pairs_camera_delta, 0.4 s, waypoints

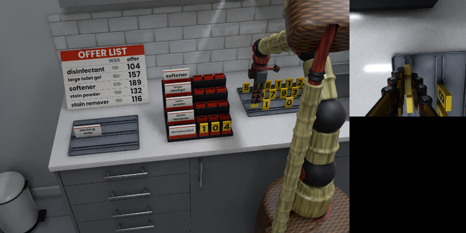R 391 -87 1764, 3 77 64, -11 -63 77, 11. Base. Camera 1142, -3 -77 -63

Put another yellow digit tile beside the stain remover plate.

position x=-87 y=-39 z=-107 rotation rx=-0.2 ry=+0.0 rz=+0.0 grip=-11
